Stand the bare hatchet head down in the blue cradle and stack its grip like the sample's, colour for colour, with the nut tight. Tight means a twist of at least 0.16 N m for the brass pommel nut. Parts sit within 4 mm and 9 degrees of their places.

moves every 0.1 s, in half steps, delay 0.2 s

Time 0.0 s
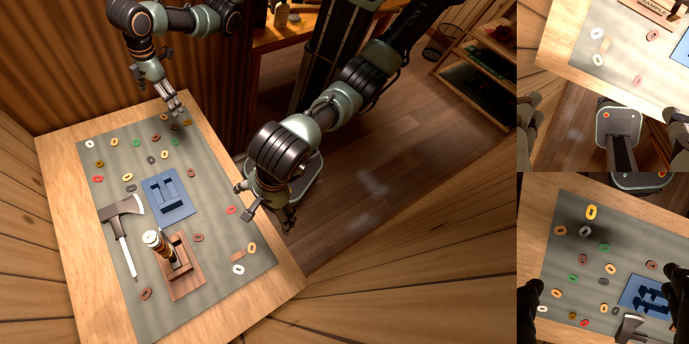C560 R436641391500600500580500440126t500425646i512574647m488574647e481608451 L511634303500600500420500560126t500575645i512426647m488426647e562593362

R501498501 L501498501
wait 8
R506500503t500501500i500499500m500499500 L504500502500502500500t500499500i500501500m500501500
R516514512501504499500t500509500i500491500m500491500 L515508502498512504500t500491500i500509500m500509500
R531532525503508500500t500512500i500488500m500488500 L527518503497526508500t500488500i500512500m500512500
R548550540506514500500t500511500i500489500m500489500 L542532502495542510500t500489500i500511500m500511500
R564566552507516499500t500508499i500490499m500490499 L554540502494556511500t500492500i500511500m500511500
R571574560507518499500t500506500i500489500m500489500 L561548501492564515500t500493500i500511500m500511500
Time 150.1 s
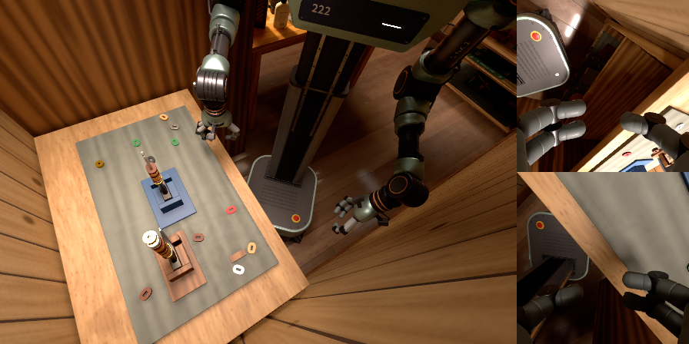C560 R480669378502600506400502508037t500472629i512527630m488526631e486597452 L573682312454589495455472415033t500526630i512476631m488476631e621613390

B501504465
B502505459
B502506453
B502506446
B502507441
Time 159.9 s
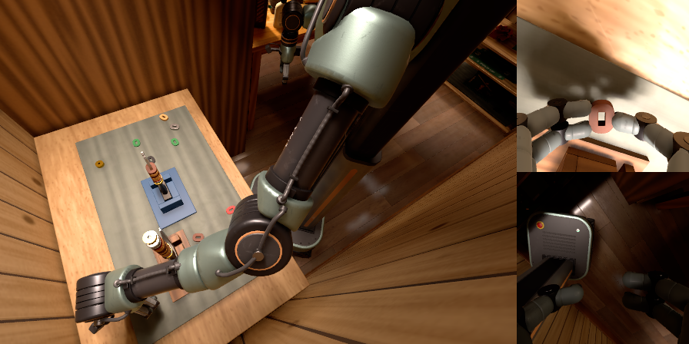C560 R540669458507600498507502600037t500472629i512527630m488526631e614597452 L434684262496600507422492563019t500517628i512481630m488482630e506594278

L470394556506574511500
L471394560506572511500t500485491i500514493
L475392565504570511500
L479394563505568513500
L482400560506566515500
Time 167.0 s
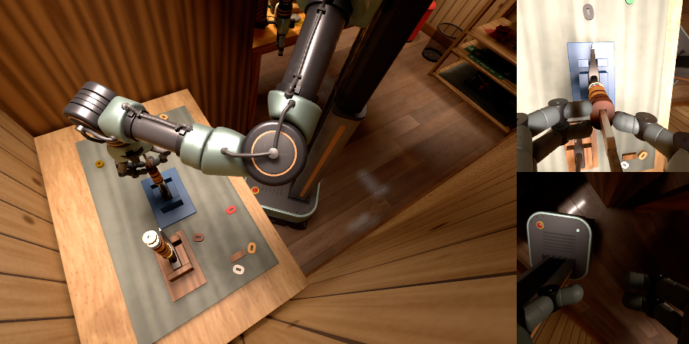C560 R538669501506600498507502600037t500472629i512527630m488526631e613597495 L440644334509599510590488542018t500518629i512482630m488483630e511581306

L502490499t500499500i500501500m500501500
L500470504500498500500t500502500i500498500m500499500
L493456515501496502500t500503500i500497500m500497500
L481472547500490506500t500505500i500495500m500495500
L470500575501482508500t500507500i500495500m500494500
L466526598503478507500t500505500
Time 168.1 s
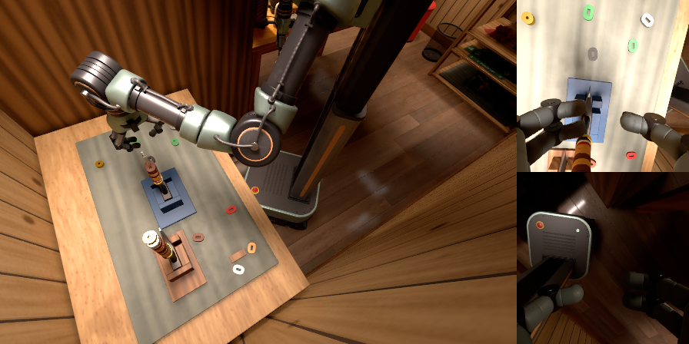C560 R538669501507600498507502600037t500472629i512527630m488526631e613597495 L430646358502599512581491558032t500526629i512476630m488476630e505600330

L484560613501482502500
L485562614500482504500
L484562613498480505500
L484564613496478506500
L487564607496478506500
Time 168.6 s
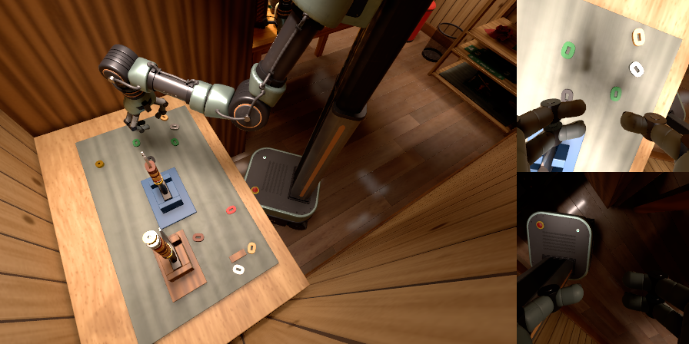C560 R538669501507600498507502600037t500472629i512527630m488526631e613597495 L425662387499599513570492571033t500526630i512476630m488476630e503610362

L488562600496478508500
L492560582496482508500m500499501
L497556561496486506500
L501546532
L501536515501496502500
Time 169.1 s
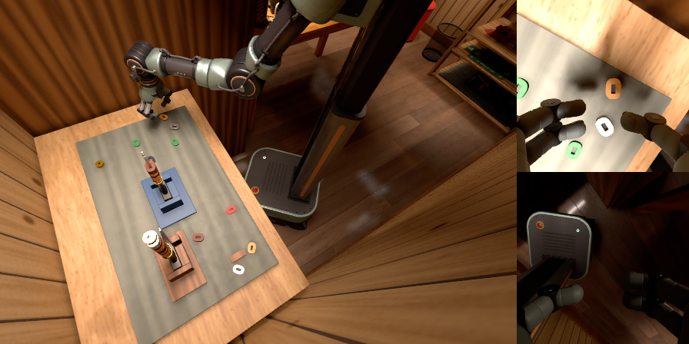C560 R538669501506600498507502600037t500472629i512527630m488526631e613597495 L421679414492599508556497583033t500526630i512476630m488476630e501607385

L503520501
hold
L502498499
hold
L502500499
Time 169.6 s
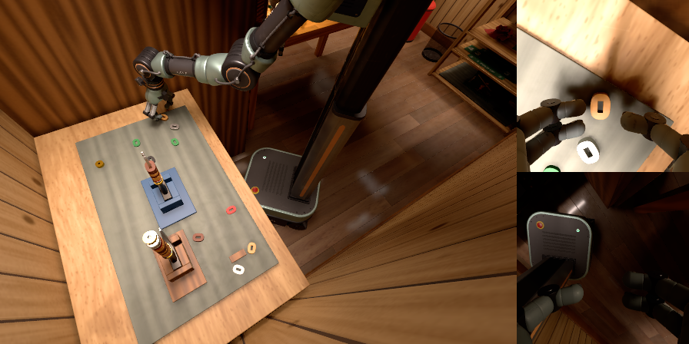C560 R538669501506600498507502600037t500472629i512527630m488526631e613597495 L421687419491599507552499585033t500526630i512476630m488475631e498605388

L500512496
L500524494
L500530494
L501530497501498502500
L500522500
L502512499
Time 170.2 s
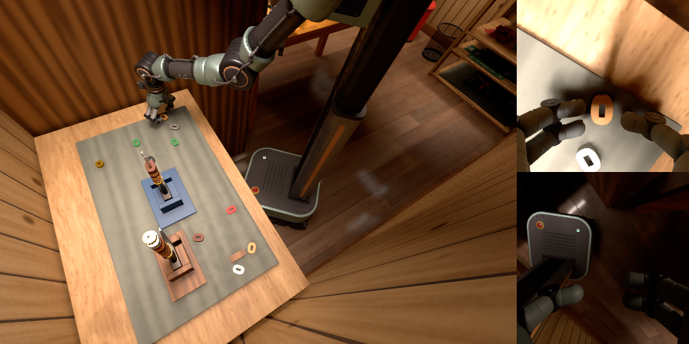C560 R538669501507600498507502600037t500472629i512527630m488526631e613597495 L421691418491599507552499585033t500526630i512476630m488475631e496604388

L501504497
hold
hold
Lt500495500i500504500m500504500
hold
Lt500495498i500504499m500504499
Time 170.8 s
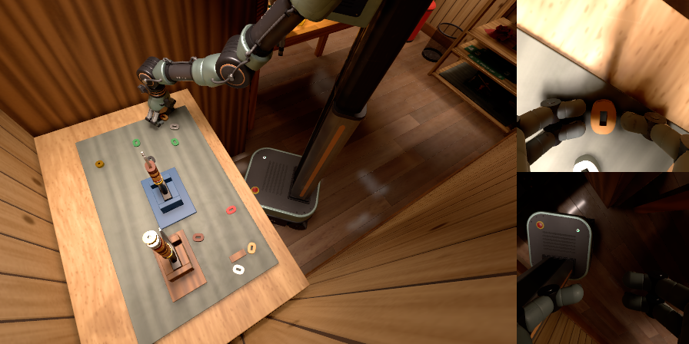C560 R538669501506600498507502600037t500472629i512527630m488526631e613597495 L421695418490599507552499586033t500526630i512476630m488476630e495603388

Lt500490495i500508497m500509497
Lt500484491i500513493m500514494
Lt500485492i500513494m500513494
Lt500485492i500513494m500513494
L500496500i500514494m500514494
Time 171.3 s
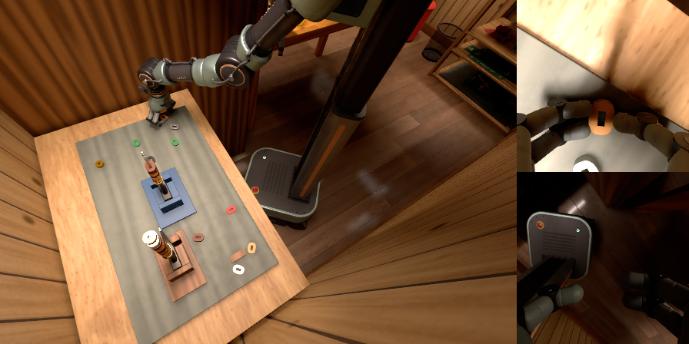C560 R538669501506600498507502600037t500472629i512527630m488526631e613597495 L421695418490599507552499586019t500518627i512482629m488481629e495603388

L500490500t500484491i500515493m500515493
L498474501500502500500
L496456500500504500500t500483490m500515493
L484430502501508504500
L471408502505516507500
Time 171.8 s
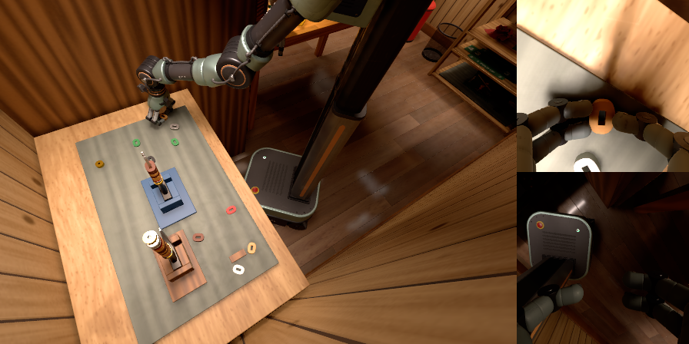C560 R538669501507600498507502600037t500472629i512527630m488526631e613597495 L421693418490599508552499585019t500518629i512482630m488482630e496604388

L454392502507526512500
L441390503507532514500t500485491
L435384503508534516500
L432378502510534515500
L436382500509532514500i500513493m500514493
